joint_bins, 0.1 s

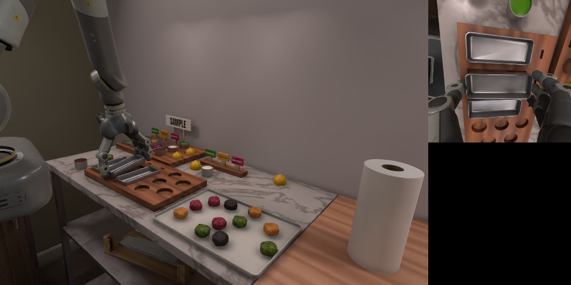R joints -8 23 27 131 -37 25 41, 428 236 58, 14 7 -99, 96 22 15, 132, tips 0 -79 177, 30 75 178, 0 76 178, -30 75 178. Torso joints 692. Base. Camera 85 -621 392, 63 73 -28, 76 -65 3

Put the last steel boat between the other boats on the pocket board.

127 128 128 129 128 127 130 197 128 128 128 128 128 128 128 128 128 128 128 128 128 128 128 128
